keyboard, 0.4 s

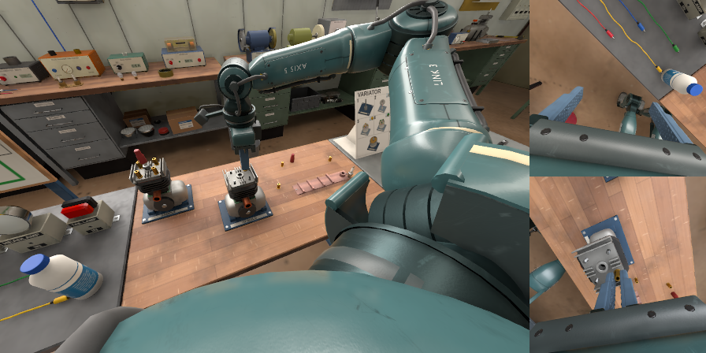R -54 319 371, 0 100 0, -22 0 98, 10. L -532 237 -57, 1 100 0, 61 0 79, 110. Base. Head -40 45. Camera 496, 0 71 71, 100 0 0

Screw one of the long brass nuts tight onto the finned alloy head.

R> z15
